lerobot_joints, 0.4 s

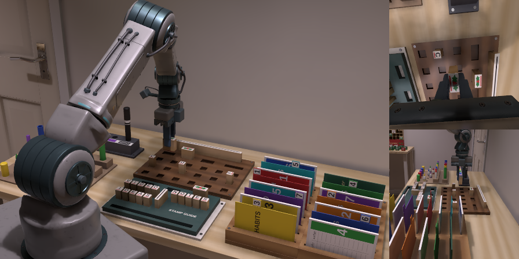R joints -16 52 22 82 -23 50 -68, 583 296 894, 0 1 -100, 92 39 0, 17. Torso joints 559. Base. Camera -272 -719 1532, 63 66 -41, 73 -69 1
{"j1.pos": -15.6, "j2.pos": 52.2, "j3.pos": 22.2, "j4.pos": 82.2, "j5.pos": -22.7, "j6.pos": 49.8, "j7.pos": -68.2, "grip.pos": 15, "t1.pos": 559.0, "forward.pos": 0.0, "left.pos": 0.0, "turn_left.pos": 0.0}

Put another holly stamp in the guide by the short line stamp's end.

{"j1.pos": -7.4, "j2.pos": 40.7, "j3.pos": 22.1, "j4.pos": 106.7, "j5.pos": -23.5, "j6.pos": 37.2, "j7.pos": -69.3, "grip.pos": 9, "t1.pos": 559.0, "forward.pos": -0.1, "left.pos": 0.0, "turn_left.pos": 0.0}
